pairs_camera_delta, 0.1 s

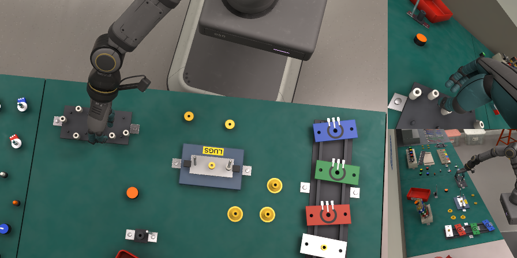R -195 4 1327, 4 30 95, -43 87 -25, 20, tips 13 23 105, 18 55 105, 3 56 105. Base. Camera 1344, -1 -21 -98

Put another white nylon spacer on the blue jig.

position x=+7 y=+5 z=+8 grip=+1 thumb thumb_x=+0 thumb_y=-1 thumb_z=-1 index index_x=+0 index_y=+0 index_z=+0 middle middle_x=+0 middle_y=+0 middle_z=+0
